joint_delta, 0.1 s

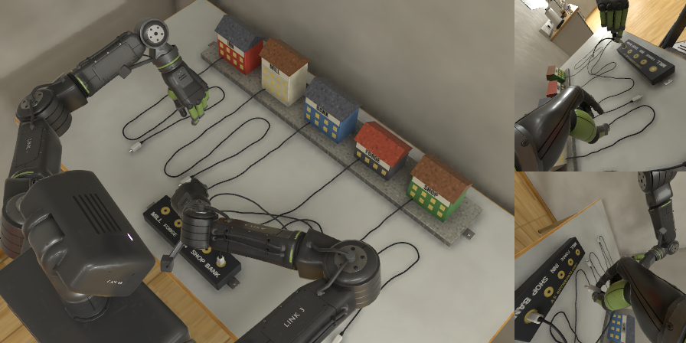R joints 92 7 -102 120 38 -59 32, 352 143 141, 52 1 -85, 1 100 2, 1, tips 15 36 124, 16 58 125, 6 45 63, -10 43 56, -22 42 51. L joints 65 56 -53 68 107 -93 -80, 503 358 141, 3 0 -100, 0 100 0, 10, tips 15 -29 124, 15 -65 126, 6 -43 74, -10 -40 66, -22 -39 60. Torso joints 347. Base. Camera -65 -450 1337, 39 40 -83, 70 -71 -1

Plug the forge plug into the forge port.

R477424477488392422525499t501514495i502486495m500499500r500499500l501499500 L500500501500500499501501t500500500i500499500m500500500r500500500l500500500 B500500500
